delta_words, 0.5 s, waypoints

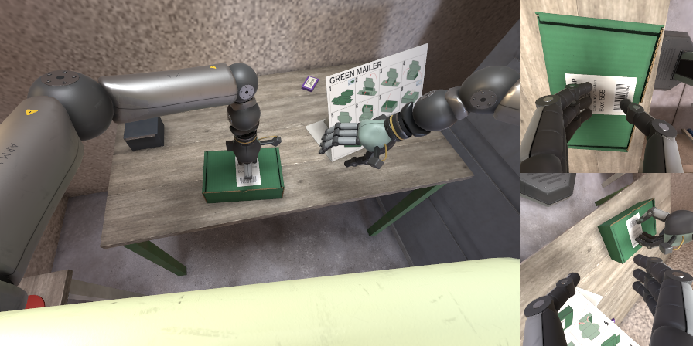R 208 521 380, -56 81 16, -78 -58 23, 80, tips 0 -49 145, 23 48 147, 0 48 147, -23 48 146. L -38 632 406, 0 100 1, 8 1 -100, 41, tips 0 29 145, 23 -29 148, 0 -29 148, -23 -29 148. Base. Head -6 58. Camera 1539, 0 85 52, 100 0 0

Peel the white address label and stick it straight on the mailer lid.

R left 1 up 1 near 1 tipaway 0 open 1i500500500m500500500r500500500 L left 92 up 49 near 20 tipaway 1 cw 11 tipright 6 open 8t500507500i500495499m500495499r500495499 B500500500 E499500
